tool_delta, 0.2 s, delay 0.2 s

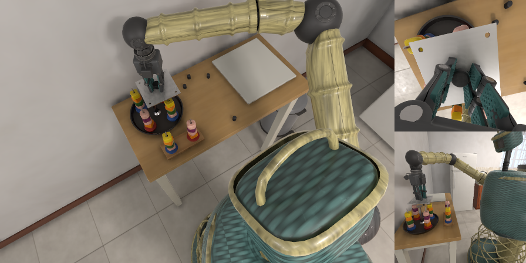R -191 710 548, 1 100 0, 100 -1 -3, 25. Base. Camera 905, -5 90 44, 100 6 0

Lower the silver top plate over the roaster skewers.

R490466504501500500475 B500500500
